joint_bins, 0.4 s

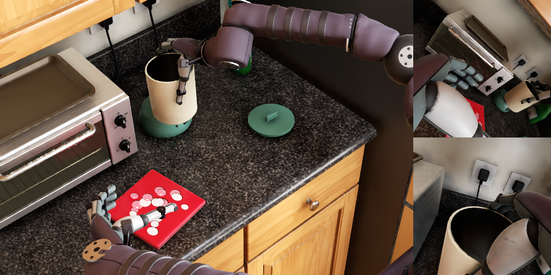R joints 7 44 41 68 99 -43 -112, 783 -18 183, 33 27 -91, 93 -24 27, 113, tips 15 -15 141, 21 115 137, 4 111 140, -13 107 137, -28 108 120. L joints 2 -18 -25 121 62 44 -17, 464 282 260, 38 -89 -24, -89 -42 14, 114, tips 15 24 137, 21 -109 141, 4 -109 141, -13 -110 136, -28 -111 118. Torso joints 495. Camera -281 673 1223, 58 -43 -70, -63 -78 -4

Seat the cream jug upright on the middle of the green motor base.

124 154 130 86 136 129 97 219 128 128 128 128 128 128 128 128 128 128 128 128 128 128 128 128 128 128 128 128 128 128 255 128 128 128 128 128 128 128 128 128 128 128 128 128 128 128 128
